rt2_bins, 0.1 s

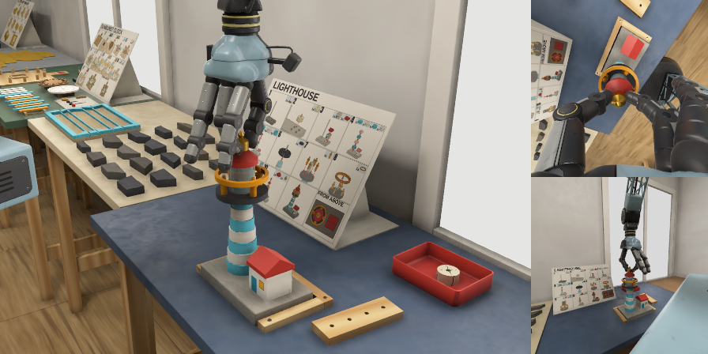R 462 -278 276, 0 0 -100, -100 -6 0, 18, tips 0 -22 176, 30 95 176, 0 19 177, -30 102 174. Camera -281 -840 576, 76 53 -37, 57 -82 0

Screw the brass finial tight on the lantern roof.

0 128 128 128 128 129 120 250 128 128 128 128 128 128 128 128 128 128 128 128
